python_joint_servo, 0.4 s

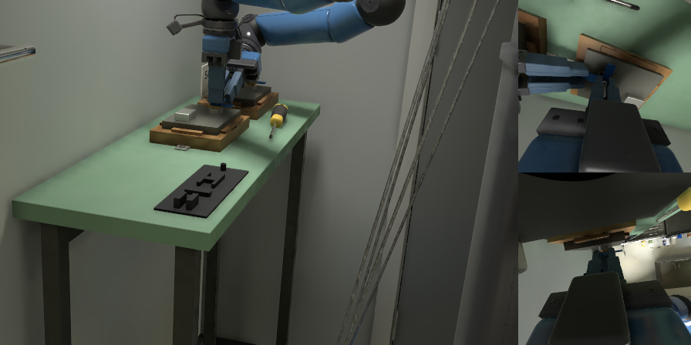R joints 31 5 74 56 -100 71, 439 -215 66, 18 85 -50, -98 20 0, 15. L joints -46 30 59 0 -89 -135, 448 -168 73, 0 0 -100, 2 100 0, 9. Torso joints 820. Base. Camera 275 1188 376, 5 -95 -32, -99 -8 6
right.servo_j([0.534, 0.079, 1.300, 0.984, -1.750, 1.235])
right.gripper.move(0.015)
left.servo_j([-0.806, 0.531, 1.022, 0.000, -1.556, -2.360])
left.gripper.move(0.009)
torso.move(0.820)
base.move(0.000, 0.000, 0.000)

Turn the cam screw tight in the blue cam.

right.gripper.move(0.010)
left.servo_j([-0.806, 0.528, 1.029, 0.000, -1.555, -2.878])
left.gripper.move(0.024)
